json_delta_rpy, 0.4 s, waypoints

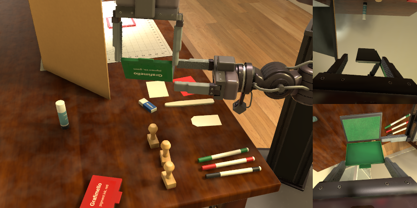R 508 -295 281, 25 11 -96, -40 92 0, 100. L 415 -265 201, 42 -91 0, 91 42 0, 86. Camera 969 5 583, -68 -41 -60, -52 86 0

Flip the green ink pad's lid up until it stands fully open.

{"right": {"position": {"x": 74.3, "y": -47.3, "z": -23.6}, "rotation": {"roll": 0.2, "pitch": -0.4, "yaw": -14.0}, "grip": 0.81}, "left": {"position": {"x": -18.2, "y": 39.1, "z": -2.2}, "rotation": {"roll": 0.0, "pitch": 0.0, "yaw": 0.4}}}
